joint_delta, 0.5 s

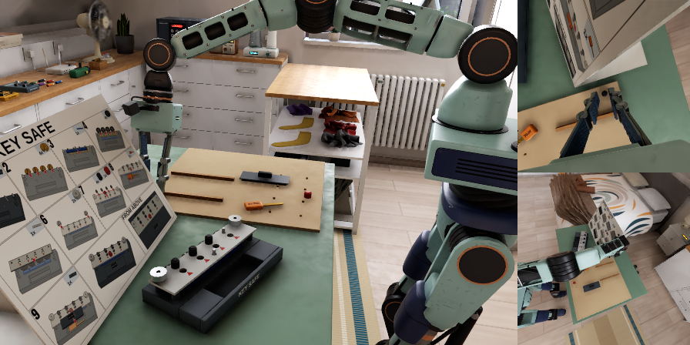R joints -1 75 42 51 -29 61 -71, 656 267 58, -4 25 -97, 99 17 0, 24. Torso joints 438. Base. Camera 120 995 476, 33 -86 -40, -92 -38 5

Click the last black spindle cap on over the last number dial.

R497521494493497484495500
